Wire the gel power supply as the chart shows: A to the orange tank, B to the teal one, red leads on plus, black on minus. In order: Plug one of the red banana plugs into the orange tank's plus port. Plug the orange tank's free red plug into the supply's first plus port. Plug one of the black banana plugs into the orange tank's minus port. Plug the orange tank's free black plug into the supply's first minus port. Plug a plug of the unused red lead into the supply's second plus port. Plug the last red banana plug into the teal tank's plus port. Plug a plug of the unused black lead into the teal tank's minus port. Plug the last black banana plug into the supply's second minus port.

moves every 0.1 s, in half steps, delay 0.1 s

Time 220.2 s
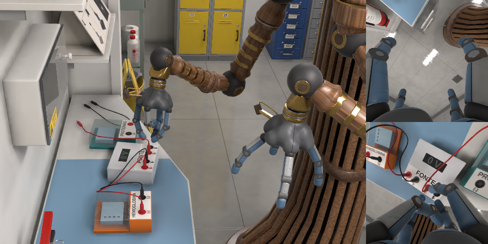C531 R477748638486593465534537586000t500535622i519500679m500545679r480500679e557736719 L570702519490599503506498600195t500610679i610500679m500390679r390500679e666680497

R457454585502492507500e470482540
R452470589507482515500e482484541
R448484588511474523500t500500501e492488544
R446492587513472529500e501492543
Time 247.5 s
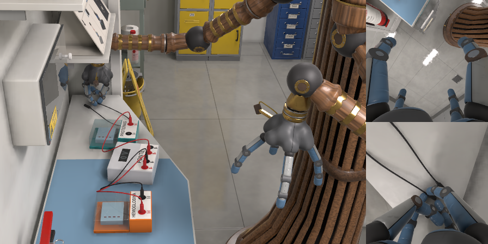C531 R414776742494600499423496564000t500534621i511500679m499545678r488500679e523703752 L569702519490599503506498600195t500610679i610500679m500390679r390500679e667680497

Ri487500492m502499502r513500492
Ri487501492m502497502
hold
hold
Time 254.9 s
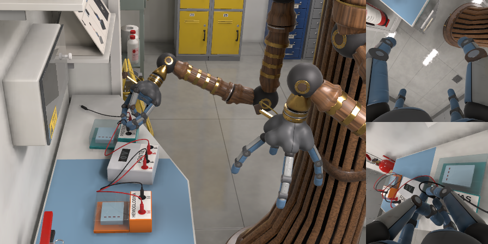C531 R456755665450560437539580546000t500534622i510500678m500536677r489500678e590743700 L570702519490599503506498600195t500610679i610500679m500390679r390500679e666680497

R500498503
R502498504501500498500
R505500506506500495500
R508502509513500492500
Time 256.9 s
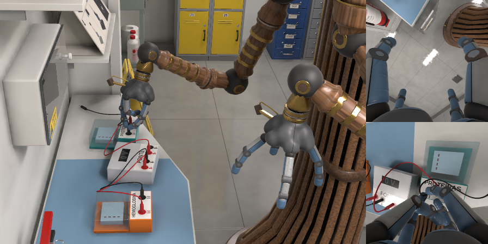C531 R457758666476593471558538572000t500534622i510498678m500539679r490498678e562737723 L570702519490599503506498600195t500610679i610500679m500390679r390500679e666680497

R502496501
hold
Rt500500499i491497496r509498495
Ri489495494r511496494
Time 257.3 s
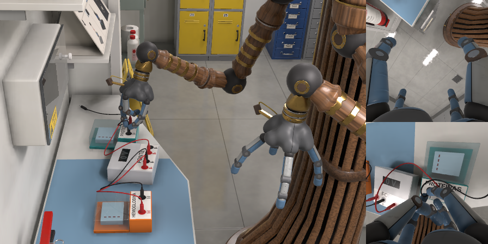C531 R457757665477593471558537572000t500534622i510502678m500539679r489502678e560736723 L569702519490599503506498600195t500610679i610500679m500390679r390500679e666680497

Rt500500501i506498501m500505500r494499501
Rt500500501i506502501r494503501
Ri506507500r494507500
Ri506505500m500502500r494504500
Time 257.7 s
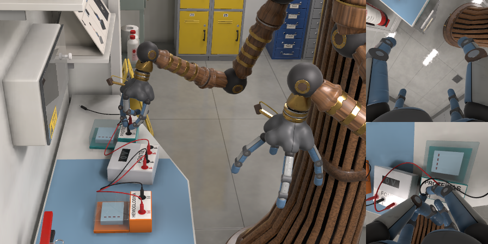C531 R457757666477593471558537572000t500535622i515500679m500543679r485501679e561736723 L570702519490599503506498600195t500610679i610500679m500390679r390500679e666680497

Ri506501500r496500500
Rt500500499i504498500r497497500
Rt500500498i501497500r499497500
Rt500500499
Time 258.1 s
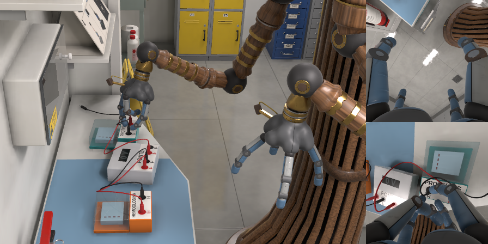C531 R457757666477593471558537572000t500534621i520502678m500545679r480501679e560736723 L570702519490599503506498600195t500610679i610500679m500390679r390500679e666680497

hold
Rt500500501
Rt500500501
hold
hold
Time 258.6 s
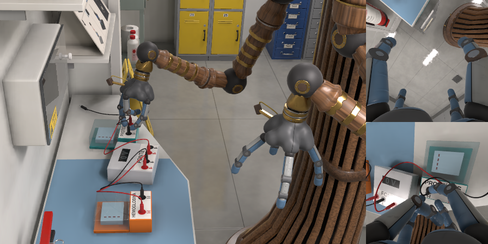C531 R457757666477593471558537572000t500535621i519500678m500545679r480500679e560736723 L570702519490599503506498600195t500610679i610500679m500390679r390500679e666680497

hold
Rt500500499
R500500503
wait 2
Rt500500501
hold
R501496506
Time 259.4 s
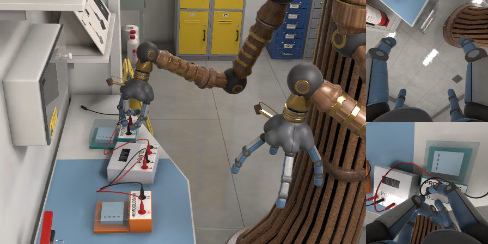C531 R457757666477593471558537572000t500535621i519500678m500545679r480500679e560736723 L570702519490599503506498600195t500610679i610500679m500390679r390500679e666680497

R502474514
R500452527e478488523
R491440553t500500499e467482538
R478438578502496501500e463476547
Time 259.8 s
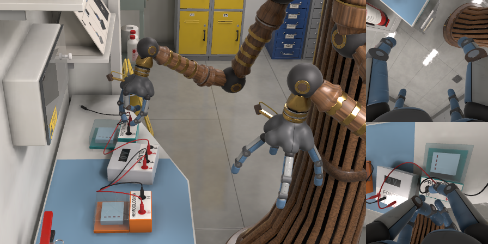C531 R457752668476593471558537572000t500535622i519500678m500545679r480500679e559735725 L570702519490599503506498600195t500610679i610500679m500390679r390500679e666680497

R467450592509478512500e471476553
R463468594516458522500e484478555
R460482592520450527500t500500501e494480555
R457490592523448527500e497480555
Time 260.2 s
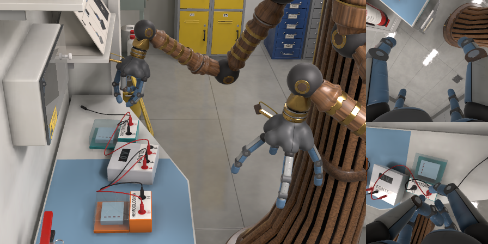C531 R450742686473592473542537583000t500535621i519500678m500545679r480500679e553731736 L569702519490599503506498600195t500610679i610500679m500390679r390500679e666680497

R454498593524448528500e500480554
R453502592524448528500e503480554
R452508589527450527500e504478552
R451512588528450526500t500500499e503476550
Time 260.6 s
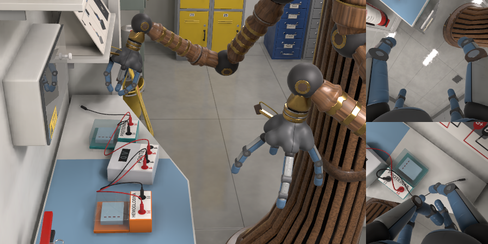C531 R438741709463590478494522597000t500535622i519500678m500545679r480500679e554725751 L570702519490599503506498600195t500610679i610500679m500390679r390500679e666680497

R450518585531450525500e503476547
R447522583531450525500e501476546
R446530580534452525500e501476543
R446534574535454523500t500500501e499474539
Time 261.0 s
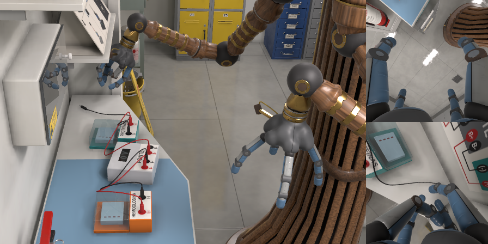C531 R428745725456588482460498591000t500535621i519500678m500545679r480500679e554721759 L570702519490599503506498600195t500610679i610500679m500390679r390500679e666680497

R448538561532458521500e495476531
R454538546527464517500
R465536527515480511500
R475530511505494506500
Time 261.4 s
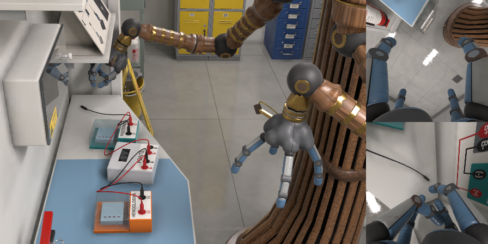C531 R415754740448584487434470569000t500535622i519500678m500545679r480500679e552715767 L569702519490599503506498600195t500610679i610500679m500390679r390500679e666680497

R486518502t500500499
R496508499
R501500498500500500500
hold
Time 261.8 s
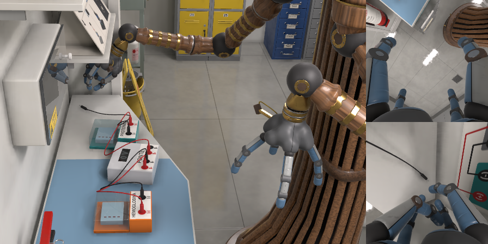C531 R412758741447584487434468568000t500535621i519500678m500545679r480500679e551715766 L569702519490599503506498600195t500610679i610500679m500390679r390500679e666680497

R501498498t500500501
R501500498
hold
hold
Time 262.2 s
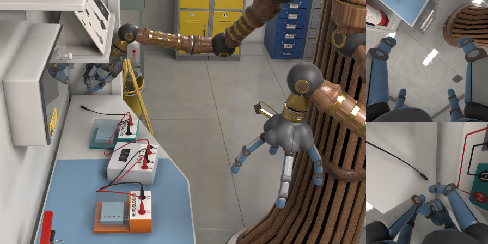C531 R412758740447584487434468568000t500535622i519500678m500545679r480500679e551715766 L569702519490599503506498600195t500610679i610500679m500390679r390500679e666680497

R503498500
R504498498t500500499
hold
hold
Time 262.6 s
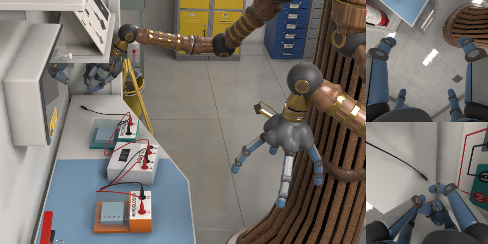C531 R412758740447584487434468568000t500535621i519500678m500545679r480500679e551715766 L569702519490599503506498600195t500610679i610500679m500390679r390500679e666680497

hold
R500498500t500500501e497504490
Re497518470
Re498528456
Re497528453
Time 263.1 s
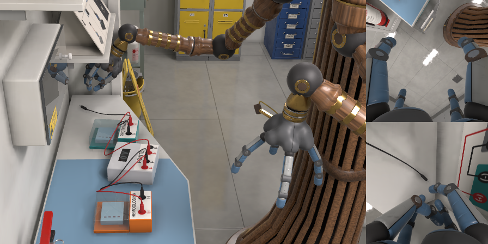C531 R412758740447584487433468568000t500535622i519500678m500545679r480500679e551717763 L569702519490599503506498600195t500610679i610500679m500390679r390500679e666680497

Re496524455
Rt500500499e496522455
Re496520455
Re495518456
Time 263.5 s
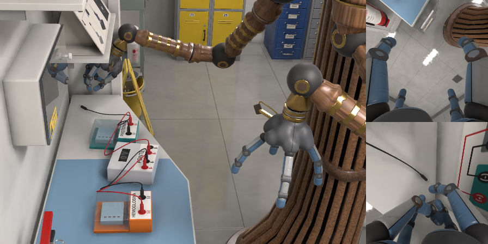C531 R412758740447584487433468568000t500535622i519500678m500545679r480500679e551722753 L569702519490599503506498600195t500610679i610500679m500390679r390500679e666680497

Re494516458
Rt500500501e492514460
R502498501e493512462
Re493510462
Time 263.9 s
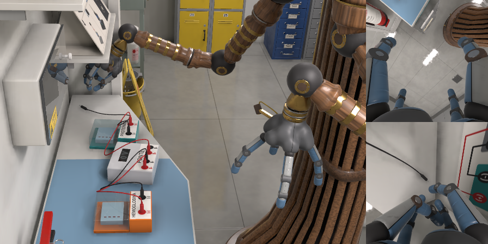C531 R412758740447584487433468568000t500535621i519500678m500545679r480500679e550726744 L569702519490599503506498600195t500610679i610500679m500390679r390500679e666680497

Re493510462
Re492508467
Rt500500499
R503500502
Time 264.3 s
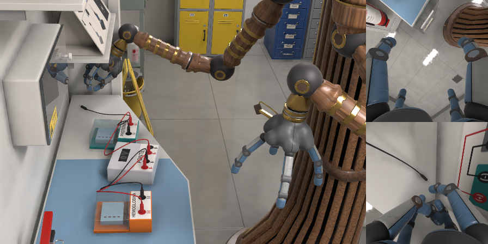C531 R412758740447584487433468568000t500535622i519500678m500545679r480500679e548728736 L570702519490599503506498600195t500610679i610500679m500390679r390500679e666680497

hold
hold
Rt500500501
Ri503500501r506500500
hold
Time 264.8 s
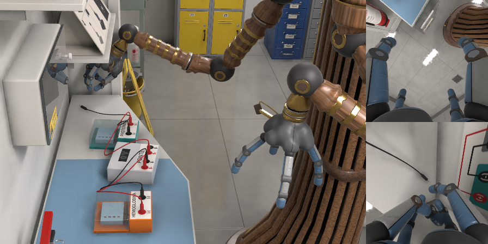C531 R412758740447584487434468568000t500535621i520500678m500545679r480500679e549729736 L570702519490599503506498600195t500610679i610500679m500390679r390500679e666680497

Ri502500500r504500500
Ri501500500
Rt500499499
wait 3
Rt500501501
hold
hold
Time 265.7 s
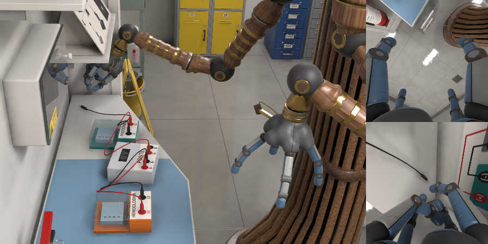C531 R412758740447584487434468568000t500535622i522500679m500545679r485500679e549729736 L570702519490599503506498600195t500610679i610500679m500390679r390500679e666680497

hold
R496502495498500503500
R492506487t500499499
R489510482498498499500
R485512479498496493500
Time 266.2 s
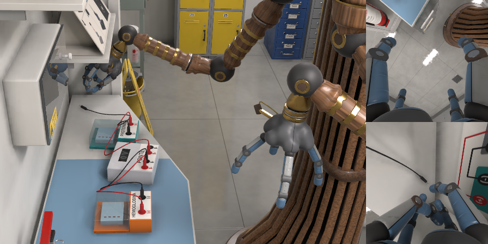C531 R411759738446583486434468568000t500534621i522500679m500545679r485500679e549729735 L570702519490599503506498600195t500610679i610500679m500390679r390500679e666680497

R485518479497496490500
R485522479498496489500
R487524483499496487500t500501501
R489526487499496484500
